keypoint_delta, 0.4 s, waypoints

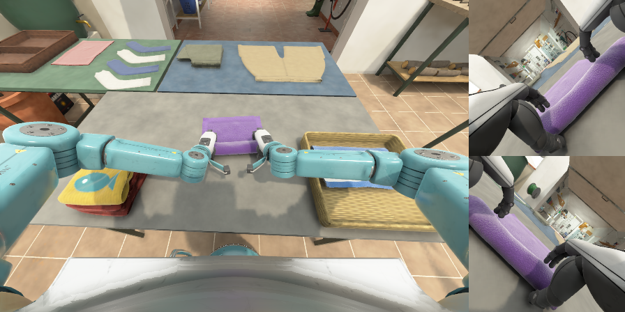R 92 500 383, -5 94 35, -13 -35 93, 62, tips 15 9 125, 21 85 125, 4 85 125. L -85 500 373, 2 93 36, -3 36 -93, 62, tips 15 -9 125, 21 -85 125, 4 -85 126. Base. Head 0 56. Camera 1329, 0 83 56, 100 0 0

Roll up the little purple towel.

R500499501500499505502503493t500507500i500494500m500495500 L499500500501497505501502493t500493500i500506500m500506500 B500499500 E500499
